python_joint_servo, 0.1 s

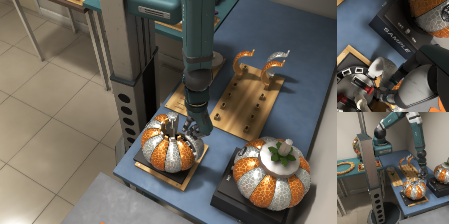R joints 57 48 117 4 -46, 277 -355 191, -50 -2 -86, 84 -24 -48, 0, tips 16 36 125, 17 53 125, 6 45 63. Torso joints 935. Base. Camera 419 -863 978, -23 56 -79, 92 38 0
arm.servo_j([0.989, 0.835, 2.044, 0.069, -0.802])
arm.gripper.move(0.000)
arm.move_thumb(0.016, 0.036, 0.125)
arm.move_index(0.017, 0.053, 0.125)
arm.move_middle(0.006, 0.045, 0.063)
torso.move(0.935)
base.move(0.000, 0.000, 0.000)

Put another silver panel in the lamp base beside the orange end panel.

arm.servo_j([1.011, 0.855, 2.042, 0.053, -0.825])
arm.move_thumb(0.018, 0.049, 0.121)
arm.move_index(0.018, 0.047, 0.123)
arm.move_middle(0.006, 0.045, 0.062)
